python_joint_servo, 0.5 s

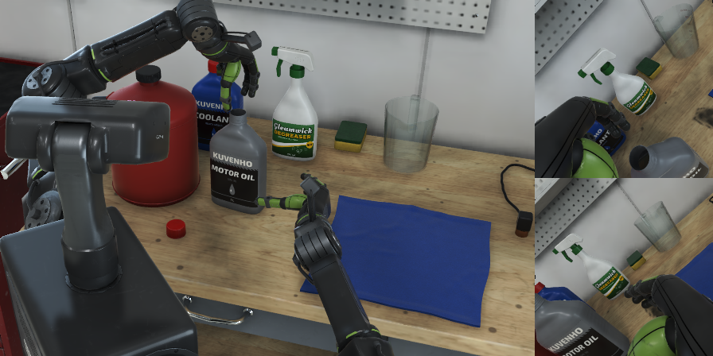R joints 65 -1 -75 82 -148 24 -66, 473 297 1029, -22 95 -21, 98 22 -2, 96, tips 15 -12 123, 21 106 124, 4 106 125, -12 106 122, -28 103 103. L joints 136 74 -106 98 77 -94 49, 459 461 1156, 0 1 -100, -86 -51 0, 58, tips 15 -10 124, 24 -83 125, 7 -83 125, -10 -40 66, -22 -39 59. Torso joints 385. Camera -150 -725 1835, 42 73 -55, 87 -49 2
right.servo_j([1.135, -0.015, -1.308, 1.434, -2.586, 0.415, -1.149])
right.gripper.move(0.096)
right.move_thumb(0.015, -0.012, 0.123)
right.move_index(0.021, 0.106, 0.124)
right.move_middle(0.004, 0.106, 0.125)
right.move_ring(-0.012, 0.106, 0.122)
right.move_little(-0.028, 0.103, 0.103)
left.servo_j([2.380, 1.285, -1.850, 1.717, 1.336, -1.633, 0.858])
left.gripper.move(0.058)
left.move_thumb(0.015, -0.010, 0.124)
left.move_index(0.024, -0.083, 0.125)
left.move_middle(0.007, -0.083, 0.125)
left.move_ring(-0.010, -0.040, 0.066)
left.move_little(-0.022, -0.039, 0.059)
torso.move(0.385)

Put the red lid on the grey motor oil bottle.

right.move_thumb(0.015, -0.011, 0.123)
right.move_index(0.021, 0.106, 0.125)
right.move_middle(0.004, 0.107, 0.125)
right.move_little(-0.028, 0.105, 0.102)
left.servo_j([2.351, 1.314, -1.856, 1.754, 1.316, -1.605, 0.876])
left.gripper.move(0.048)
left.move_thumb(0.015, -0.020, 0.124)
left.move_index(0.023, -0.078, 0.125)
left.move_middle(0.007, -0.079, 0.125)
left.move_ring(-0.010, -0.040, 0.065)
left.move_little(-0.021, -0.039, 0.058)
